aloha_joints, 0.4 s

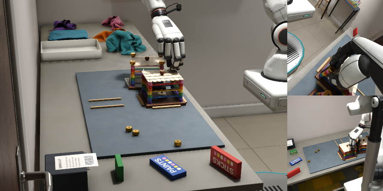R joints 23 22 100 -2 100 -168, 501 -89 139, 0 0 -100, -24 97 0, 26, tips 21 43 176, 34 90 178, 9 90 177, -14 57 94, -30 55 85. Torso joints 482. Base. Camera 981 1706 711, -18 -92 -36, -98 20 0
[0.408, 0.381, 1.750, -0.035, 1.750, -2.939, 0.19, 0.021, 0.043, 0.176, 0.034, 0.090, 0.178, 0.009, 0.090, 0.177, -0.014, 0.057, 0.094, -0.030, 0.055, 0.085, 0.482, 0.000, 0.000, 0.000]

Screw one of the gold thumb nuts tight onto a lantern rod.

[0.416, 0.372, 1.763, -0.014, 1.730, -2.898, 0.12, 0.021, 0.047, 0.176, 0.034, 0.084, 0.178, 0.009, 0.085, 0.178, -0.014, 0.057, 0.094, -0.030, 0.056, 0.084, 0.482, 0.000, 0.000, 0.000]
